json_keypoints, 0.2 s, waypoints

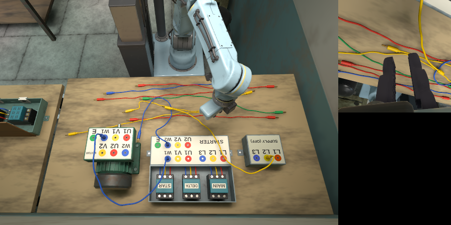R 161 -470 133, 2 -3 -100, -82 -57 1, 17. Base. Camera 13 -753 779, -3 40 -92, 100 -1 -4
{"arm": {"points": [158.9, -465.8, 252.5, 175.9, -459.4, 132.5, 145.8, -480.5, 132.7]}, "base": [0.0, 0.0, 0.000]}

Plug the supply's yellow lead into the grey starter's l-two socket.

{"arm": {"points": [135.7, -460.8, 244.6, 141.7, -442.0, 124.8, 113.9, -466.2, 125.3]}}
